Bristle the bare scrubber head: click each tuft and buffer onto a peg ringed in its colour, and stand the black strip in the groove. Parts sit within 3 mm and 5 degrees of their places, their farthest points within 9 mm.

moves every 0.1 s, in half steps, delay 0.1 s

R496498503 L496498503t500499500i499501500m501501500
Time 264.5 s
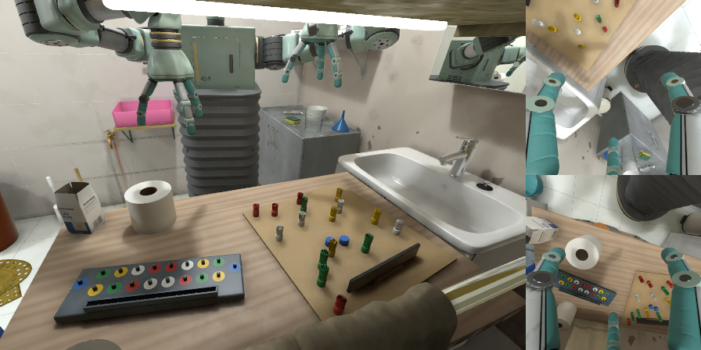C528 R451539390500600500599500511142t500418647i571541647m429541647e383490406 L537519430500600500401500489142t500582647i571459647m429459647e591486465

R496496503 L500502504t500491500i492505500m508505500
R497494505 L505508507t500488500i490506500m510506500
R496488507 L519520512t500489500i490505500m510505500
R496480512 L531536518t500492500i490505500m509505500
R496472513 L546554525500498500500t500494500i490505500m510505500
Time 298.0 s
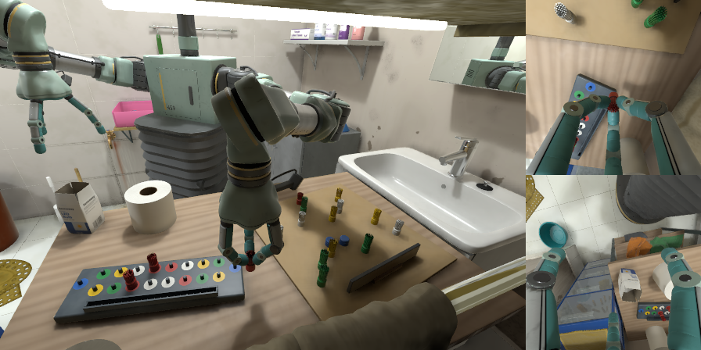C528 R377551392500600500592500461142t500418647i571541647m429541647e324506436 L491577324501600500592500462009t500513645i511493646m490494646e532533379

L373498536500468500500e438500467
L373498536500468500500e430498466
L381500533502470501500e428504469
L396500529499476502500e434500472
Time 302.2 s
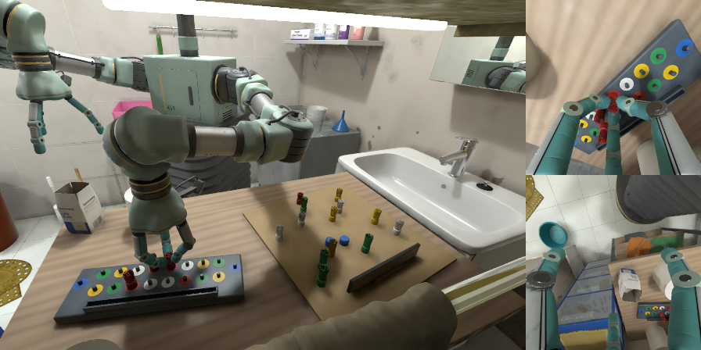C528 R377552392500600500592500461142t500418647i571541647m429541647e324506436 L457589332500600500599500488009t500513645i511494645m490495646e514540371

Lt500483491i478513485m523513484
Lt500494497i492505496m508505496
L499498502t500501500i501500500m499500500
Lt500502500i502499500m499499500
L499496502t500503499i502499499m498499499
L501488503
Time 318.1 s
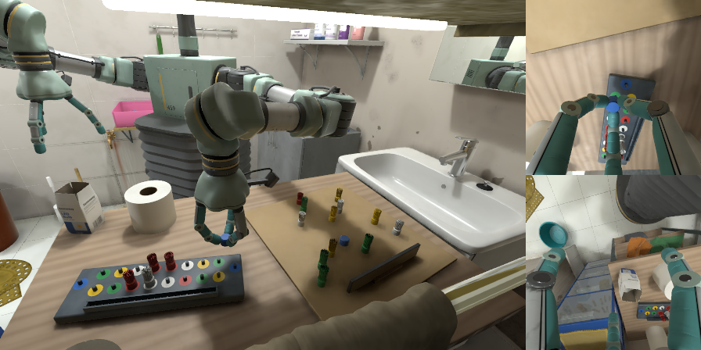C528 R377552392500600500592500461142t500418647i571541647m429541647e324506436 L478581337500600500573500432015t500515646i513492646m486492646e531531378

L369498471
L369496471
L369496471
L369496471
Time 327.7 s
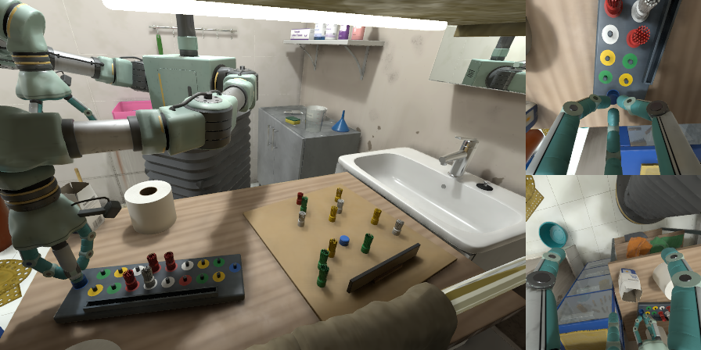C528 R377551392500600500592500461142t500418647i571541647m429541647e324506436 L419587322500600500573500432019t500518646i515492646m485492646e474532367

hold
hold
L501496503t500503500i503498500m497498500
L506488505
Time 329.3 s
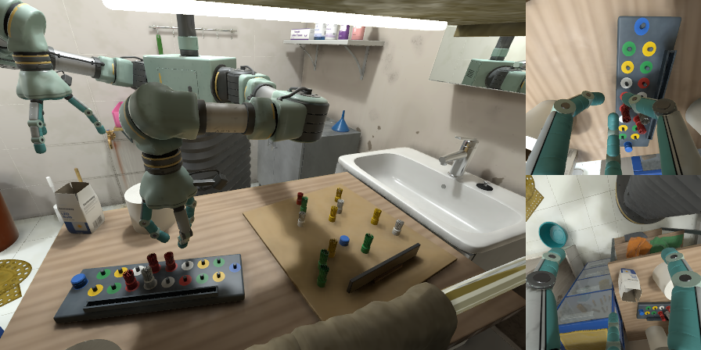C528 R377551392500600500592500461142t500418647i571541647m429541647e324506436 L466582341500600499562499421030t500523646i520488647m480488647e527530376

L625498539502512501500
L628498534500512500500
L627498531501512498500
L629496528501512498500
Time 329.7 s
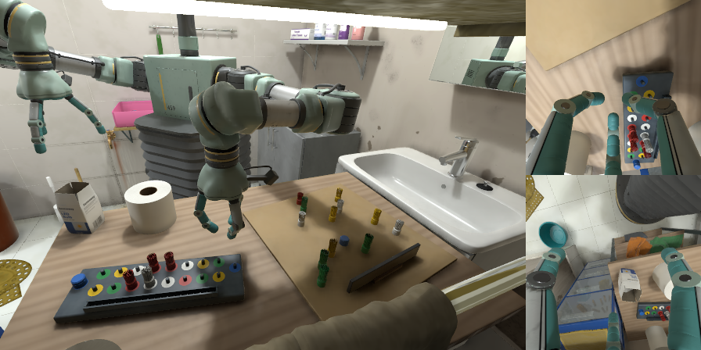C528 R377551392500600500592500461142t500418647i571541647m429541647e324506436 L489582348500600500556500417030t500523646i520488647m480488647e546530389

L630496526501512498500
L630498522500512500500
L631498520500512500500
L631496515500512500500
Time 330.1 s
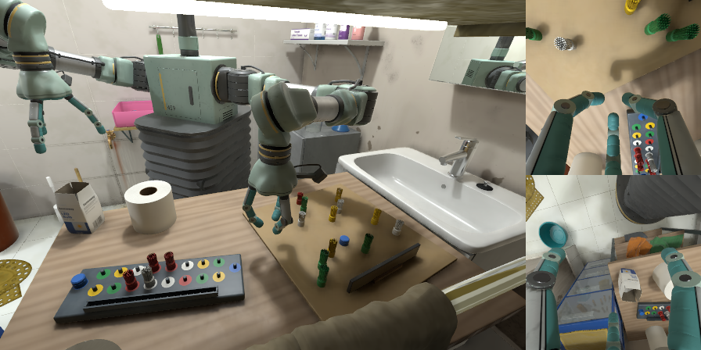C528 R377551392500600500592500461142t500418647i571541647m429541647e324506436 L512582351499600500549500413030t500523646i520488647m480488647e560529404

L632496513501512498500
L631496511499512497500
L629498510499512497500
L615502507498510499500
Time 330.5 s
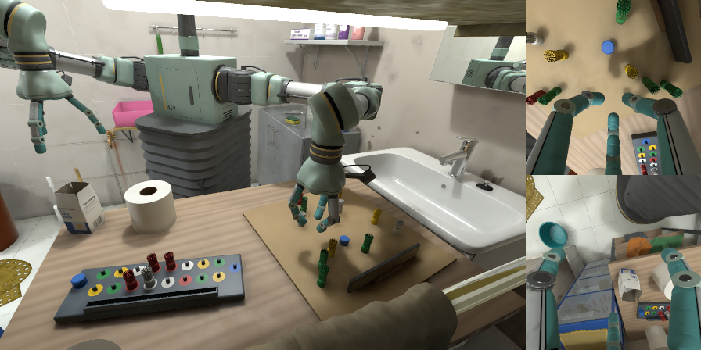C528 R377551392500600500592500461142t500418647i571541647m429541647e324506436 L536582353500600500543500409030t500523646i520488647m480488647e567529417

L595504507500508500500
L563506504
L538506503
L516504503
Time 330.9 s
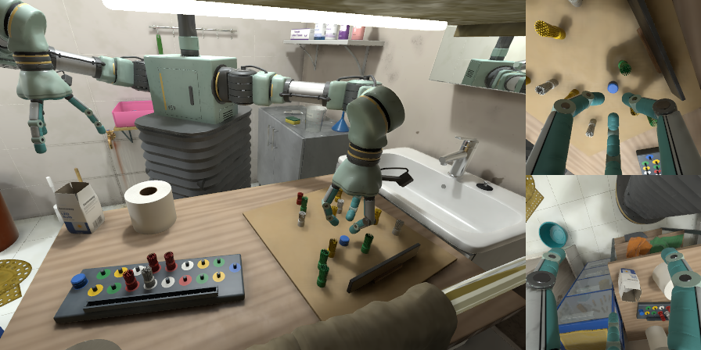C528 R377551392500600500592500461142t500418647i571541647m429541647e324506436 L550584354500600500539500408030t500523646i520488647m480488647e570529422

L505502503
hold
hold
hold
hold
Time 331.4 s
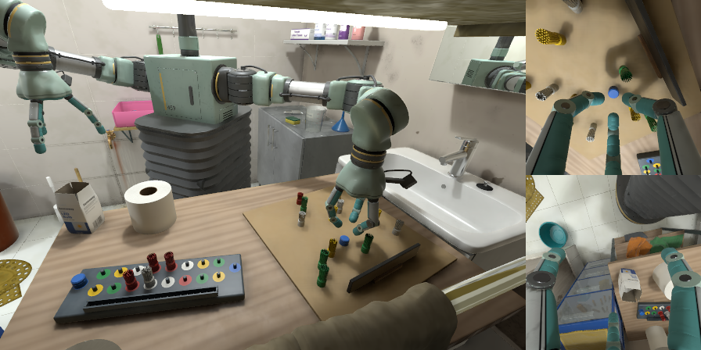C528 R377551392500600500592500461142t500418647i571541647m429541647e324506436 L551585354500600500539500408030t500523646i520488647m480488647e570529422

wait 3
L498500504
L496506503
L496518505
L495530502
L496538503
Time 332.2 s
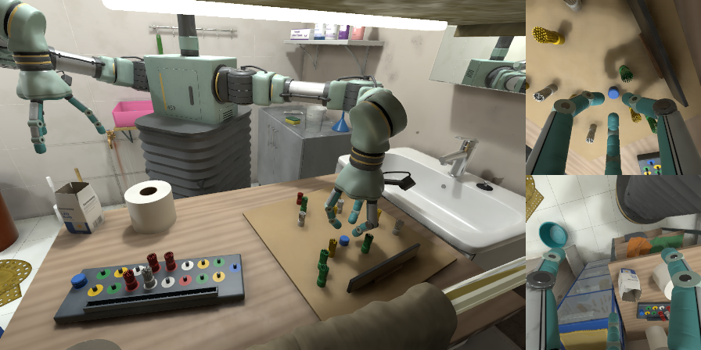C528 R377551392500600500592500461142t500418647i571541647m429541647e324506436 L550587354500600500539500408030t500523646i520488647m480488647e570529422

L496540503
L498532504t500495500i496503500m505503500
L499524502
L499512502t500495500i495503500m505503500
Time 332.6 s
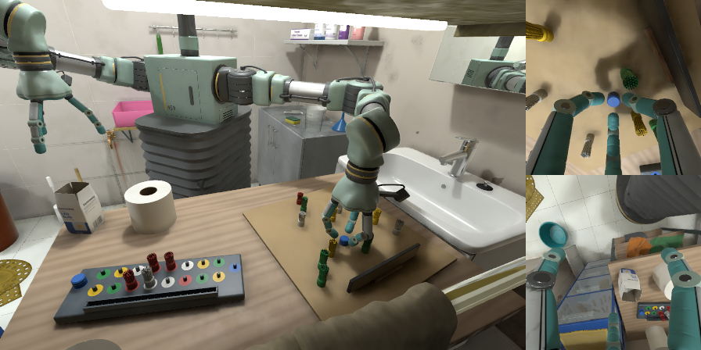C528 R377551392500600500592500461142t500418647i571541647m429541647e324506436 L550594354500600500539500408026t500521646i519489647m482490647e570529422

L499504502t500495500i495502500m505503500
Lt500495500i495502500m505503500
Lt500496498i494503497m506504497
Lt500487493i482510489m518510489
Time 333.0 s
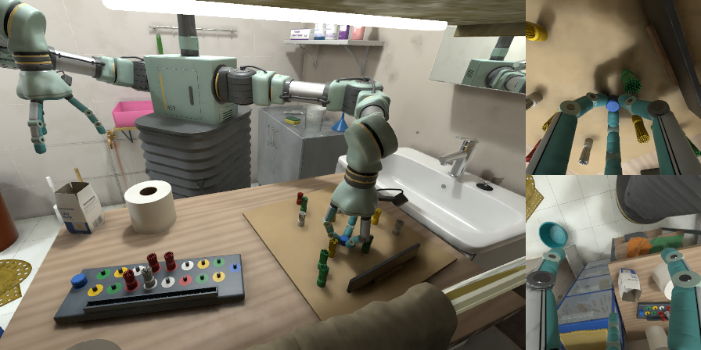C528 R377551392500600500592500461142t500418647i571541647m429541647e324506436 L550595354500600500539500408018t500516647i515491648m486492648e570529422

Lt500479487i472516479m528516479
L499492502t500477485i470517477m530517476
L499484502t500478486
L492468503
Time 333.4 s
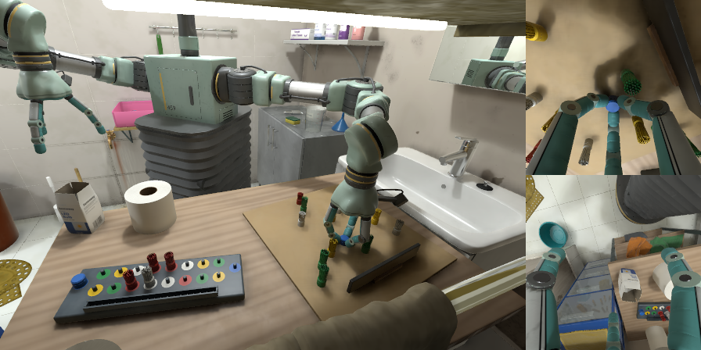C528 R377551392500600500592500461142t500418647i571541647m429541647e324506436 L550595354500600500539500408015t500514645i514492646m487493646e570529422

L482450505500498500500t500479488
L455444505500496500500
L424454505500492500500
L395470504500490500500
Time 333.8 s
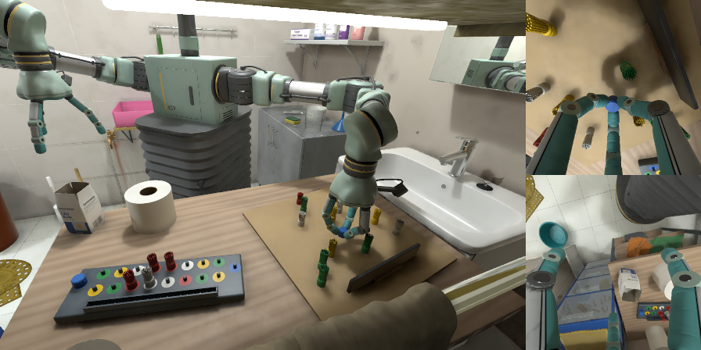C528 R377551392500600500592500461142t500418647i571541647m429541647e324506436 L546587354500600500541500409015t500514645i514492646m487493646e569529420

L379486501500490500500
L375492492500490500500
L375498483500488500500
L379498469500488500500
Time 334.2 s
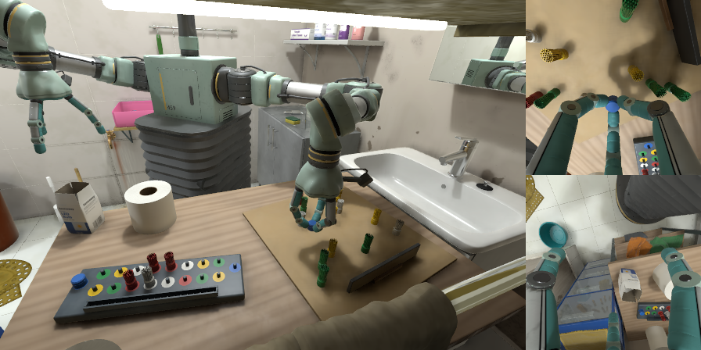C528 R377551392500600500592500461142t500418647i571541647m429541647e324506436 L525585353500600500547500412015t500515645i514492646m487493646e563530410

L383498458500488500500
L389496445500490500500e424502405
L391498435499490502500
L404498433499490502500
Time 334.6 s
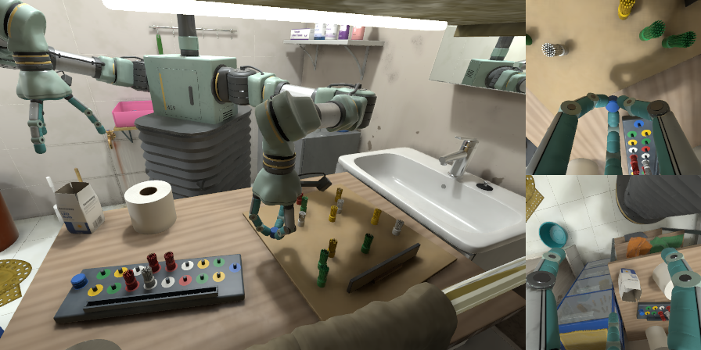C528 R377551392500600500592500461142t500418647i571541647m429541647e324506436 L504585345501600500553500415015t500515645i514492646m487493646e551531393

L418502440499492502500
L442504454500494500500
L463506471
L480506486
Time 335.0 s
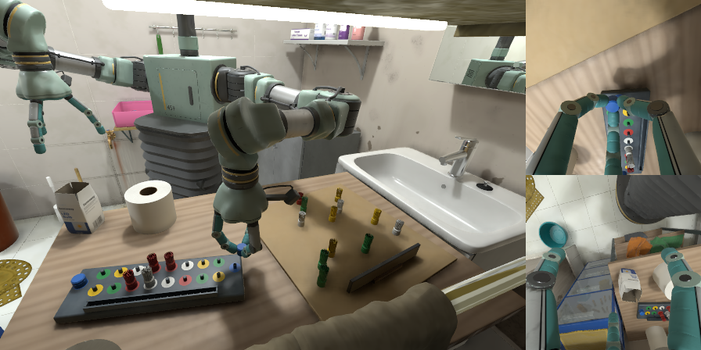C528 R377552392500600500592500461142t500418647i571541647m429541647e324506436 L490586334500600501557501418015t500515645i514492646m487493646e539532384

hold
hold
L499496502
L499496502498500499500
Li470515478m530516477
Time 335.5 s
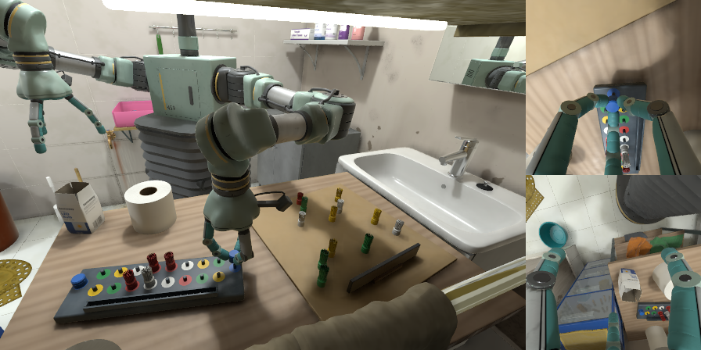C528 R377551392500600500592500461142t500418647i571541647m429541647e324506436 L488587333500600500557500418015t500515645i514492646m487493646e538532383

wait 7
L498496504
hold
hold
L499504502
L500514500
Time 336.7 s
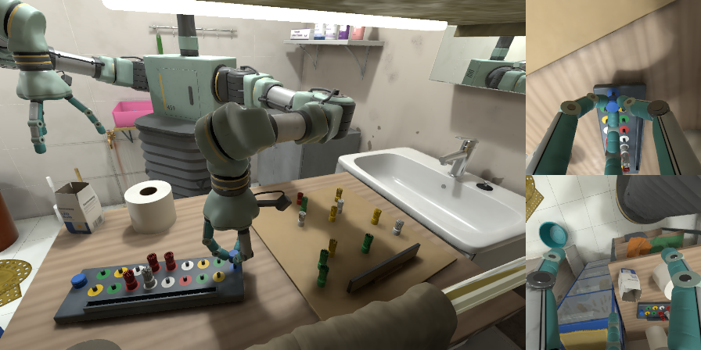C528 R377551392500600500592500461142t500418647i571541647m429541647e324506436 L488587333500600500557500418015t500514645i514492646m487493646e538532383

L500518500
L499516502
L498514504
L500516504
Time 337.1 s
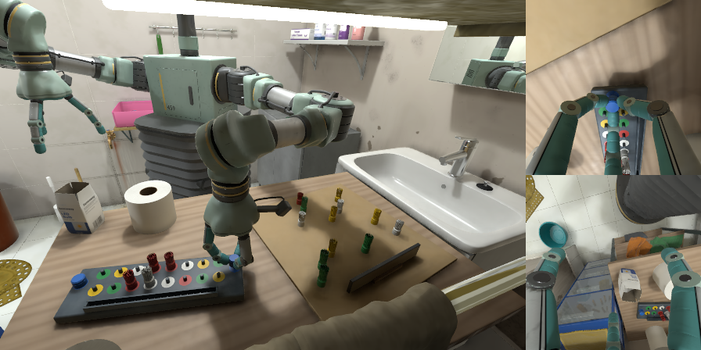C528 R377551392500600500592500461142t500418647i571541647m429541647e324506436 L488591332500600500557500418015t500514645i514492646m487493646e538534383

L499518502
L499518502
hold
hold
